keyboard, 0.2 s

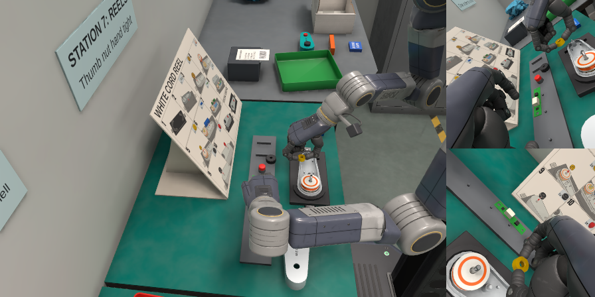R 172 708 691, 0 100 0, -100 0 -7, 7, tips 18 31 107, 18 61 108, 6 44 67, -10 41 60, -22 40 54. L 62 673 519, 0 94 34, 0 34 -94, 41, tips 15 -9 117, 15 -85 118, 6 -44 74, -10 -40 66, -21 -39 60. Base. Camera 794, -4 69 73, 100 6 0

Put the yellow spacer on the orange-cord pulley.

R> d13 f4 s25 x7
